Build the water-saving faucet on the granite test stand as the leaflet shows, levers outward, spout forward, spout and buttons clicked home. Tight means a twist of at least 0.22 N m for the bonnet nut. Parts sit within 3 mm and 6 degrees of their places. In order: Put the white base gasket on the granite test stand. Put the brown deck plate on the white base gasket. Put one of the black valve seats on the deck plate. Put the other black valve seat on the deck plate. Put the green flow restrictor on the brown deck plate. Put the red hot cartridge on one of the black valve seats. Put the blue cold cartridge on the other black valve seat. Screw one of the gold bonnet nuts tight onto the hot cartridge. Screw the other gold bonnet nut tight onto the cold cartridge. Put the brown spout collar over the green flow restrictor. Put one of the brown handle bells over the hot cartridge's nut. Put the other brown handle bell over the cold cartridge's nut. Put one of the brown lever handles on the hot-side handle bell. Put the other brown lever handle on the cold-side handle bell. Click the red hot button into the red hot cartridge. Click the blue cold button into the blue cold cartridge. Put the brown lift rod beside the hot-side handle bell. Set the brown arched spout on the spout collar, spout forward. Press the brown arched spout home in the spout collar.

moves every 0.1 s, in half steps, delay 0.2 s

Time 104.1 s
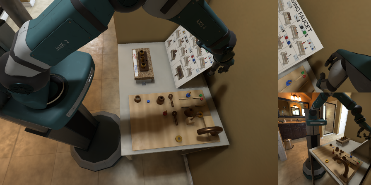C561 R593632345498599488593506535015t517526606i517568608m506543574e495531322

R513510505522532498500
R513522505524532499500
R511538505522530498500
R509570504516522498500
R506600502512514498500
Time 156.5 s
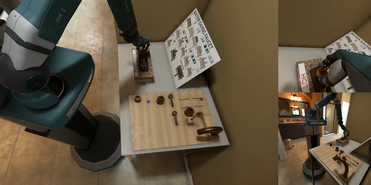C561 R509663412494599508575499566023t509526624i525564625m506565625e471530360

R503500493515524511500
R502500494512518507500t516534486m499482492
R502500496508514506500
hold
Rt517534486i496480493
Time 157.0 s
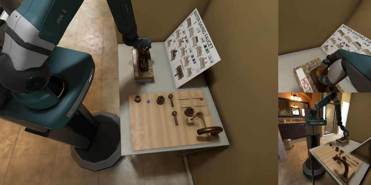C561 R510663411488597521586500550023t509527623i525565625m506564625e472530360

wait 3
Rt518534485
hold
hold
R499500502t512522494i498487496m500489496
Rt502504499i500498499m500498499
Rt500498500i500502500m500502500
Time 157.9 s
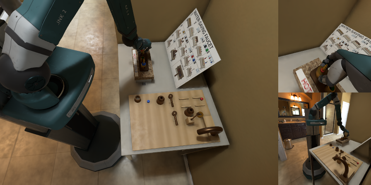C561 R510663411488597523587500549023t510527623i524565626m506565625e472530360

Rt500497500i500504500m500504500
Rt502493500i499508500m500507500
Rt504490501i499510500m500511500
R501500498t505493501i500507500
Rt504497501m501504500
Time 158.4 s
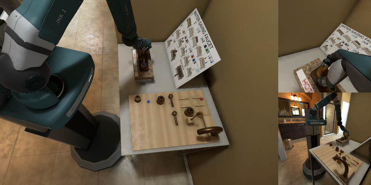C561 R510663412488597523587500549035t510521624i524572626m506571625e472530360

R501500498t502501500
hold
Rm500499500
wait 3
R497476501t501502500i500498500m500499500
R500450500t501506499i499496499m500497499
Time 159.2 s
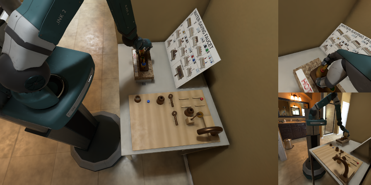C561 R510663411488597523587500548045t515517624i524577626m507576625e473530360

R502432496t501503500i500498500m500499500
R509434489498500499500t500499500i500501500
R530456465495502496500i500501500
R553484440492504494500
R566506424490506494500
